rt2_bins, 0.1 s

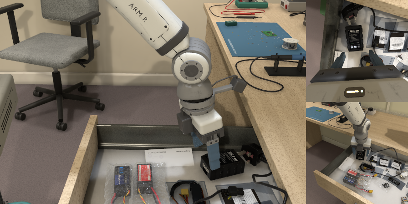R 188 653 66, -2 21 -98, 99 12 1, 74. Camera 749 425 522, -86 17 -49, 19 98 0

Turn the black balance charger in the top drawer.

0 128 128 127 128 128 129 83
